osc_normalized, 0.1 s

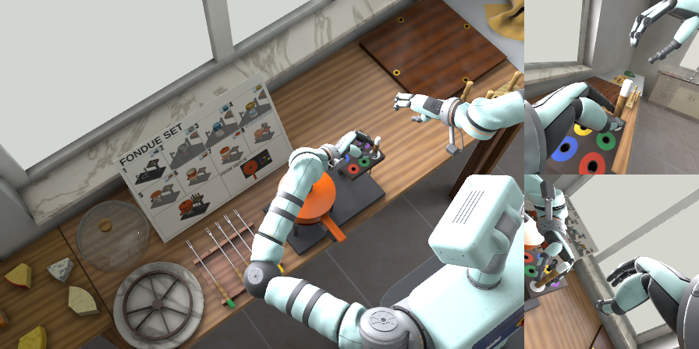R 468 -147 320, 45 2 -89, 82 39 42, 38, tips 12 14 104, 18 64 105, 3 65 106. L 472 -67 209, -59 -65 -48, -70 71 -8, 3, tips 12 -28 105, 13 -51 106, 5 -37 54. Base. Camera 8 530 1558, 38 -22 -90, -57 -82 -5

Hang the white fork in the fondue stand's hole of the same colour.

[0.000, 0.000, 0.000, 0.000, 0.000, 0.000, 0.06, 0.000, 0.000, 0.000, 0.000, 0.000, 0.000, 0.000, 0.000, 0.000, 0.000, 0.000, 0.000, 0.000, 0.000, 0.000, 0.89, 0.000, 0.000, 0.000, 0.000, 0.000, 0.000, 0.000, 0.000, 0.000, 0.000, 0.000, 0.000]
